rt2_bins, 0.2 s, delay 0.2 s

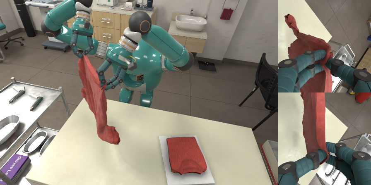R 460 -154 1188, 54 9 -84, 62 -72 32, 0, tips 0 -5 142, 12 6 145, -12 6 144. L 627 21 1186, 40 -41 -82, 57 -59 57, 0, tips 0 6 143, 12 -6 145, -12 -5 144. Base. Camera 1054 224 1545, -75 -14 -64, -22 97 5

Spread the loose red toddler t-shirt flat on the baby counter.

0 124 132 122 128 128 128 255 128 128 128 128 128 128 128 128 128 125 131 124 128 128 128 255 128 128 128 128 128 128 128 128 128 128 128 128
